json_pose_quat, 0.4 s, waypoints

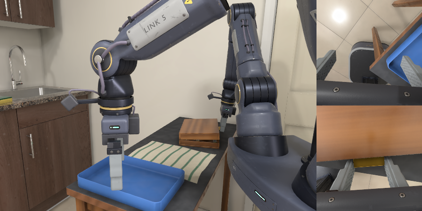R 29 -523 66, 13 -5 -99, -33 -94 0, 50. L 510 64 182, 0 0 -100, 0 -100 0, 110. Base. Camera 481 501 411, -12 -97 -21, -99 12 1
{"right": {"position": [0.029, -0.523, 0.066], "rotation": [0.012, 0.983, -0.169, 0.070], "gripper": 0.050}, "left": {"position": [0.510, 0.064, 0.182], "rotation": [0.001, -1.000, 0.000, 0.001], "gripper": 0.110}, "base": [0.000, 0.000, 0.000]}

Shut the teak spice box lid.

{"right": {"position": [0.028, -0.523, 0.054], "rotation": [0.011, 0.983, -0.169, 0.068], "gripper": 0.046}, "left": {"rotation": [0.000, -1.000, 0.000, 0.000]}}
